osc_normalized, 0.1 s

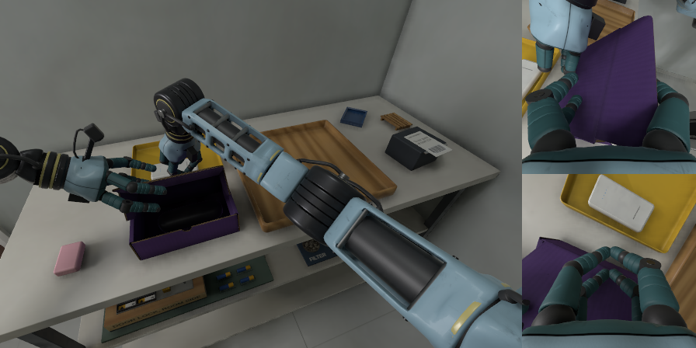R 643 43 112, 33 18 -93, 48 -88 0, 0, tips 19 -4 131, 19 8 131, -19 7 131, -19 -6 131. L 521 92 174, 9 -82 -56, -95 -24 20, 82, tips 18 50 131, 19 -49 131, -19 -49 131, -19 49 131. Base. Head -16 42. Camera 134 -22 520, 71 -21 -68, -28 -96 0

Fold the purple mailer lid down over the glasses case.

[0.000, 0.002, -0.019, 0.000, 0.000, 0.000, 0.99, 0.000, 0.000, 0.000, 0.000, 0.000, 0.000, 0.000, 0.000, 0.000, 0.000, 0.000, 0.000, -0.019, 0.003, 0.020, 0.004, 0.013, -0.009, -0.48, 0.000, 0.000, 0.000, 0.000, 0.000, 0.000, 0.000, 0.000, 0.000, 0.000, 0.000, 0.000, 0.000, 0.000, 0.000, 0.000, 0.000]
